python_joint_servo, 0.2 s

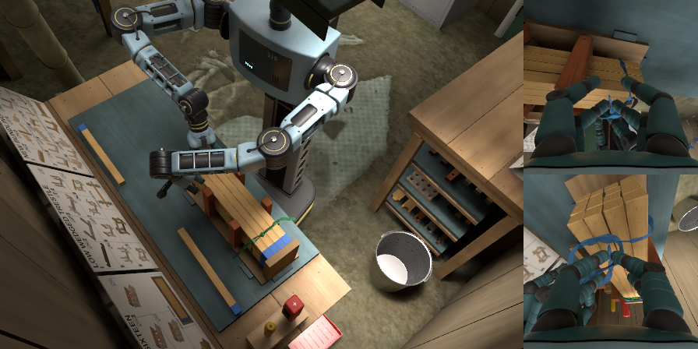R joints 97 33 -109 122 73 -54 -55, 402 4 213, 21 35 -91, -86 51 0, 1, tips 19 -9 132, 19 8 130, -19 33 132, -19 -18 131. L joints 82 1 -91 51 -78 101 -43, 473 7 205, -41 2 -91, -5 -100 0, 26, tips 18 21 131, 19 -21 131, -19 -8 127, -19 8 128. Torso joints 830. Base. Camera 899 541 1414, -42 -27 -87, -62 79 5
right.servo_j([1.700, 0.579, -1.901, 2.127, 1.277, -0.937, -0.954])
right.gripper.move(0.001)
right.move_thumb(0.019, -0.009, 0.132)
right.move_index(0.019, 0.008, 0.130)
right.move_middle(-0.019, 0.033, 0.132)
right.move_ring(-0.019, -0.018, 0.131)
left.servo_j([1.439, 0.022, -1.590, 0.882, -1.357, 1.759, -0.744])
left.gripper.move(0.026)
left.move_thumb(0.018, 0.021, 0.131)
left.move_index(0.019, -0.021, 0.131)
left.move_middle(-0.019, -0.008, 0.127)
left.move_ring(-0.019, 0.008, 0.128)
torso.move(0.830)
base.move(0.000, 0.000, 0.000)

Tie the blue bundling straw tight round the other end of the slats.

right.servo_j([1.694, 0.603, -1.906, 2.158, 1.217, -0.917, -0.914])
right.gripper.move(0.000)
right.move_thumb(0.019, -0.004, 0.130)
right.move_index(0.019, -0.001, 0.126)
right.move_middle(-0.019, 0.034, 0.132)
right.move_ring(-0.019, -0.018, 0.132)
left.gripper.move(0.025)
left.move_middle(-0.019, 0.004, 0.121)
left.move_ring(-0.019, -0.004, 0.121)
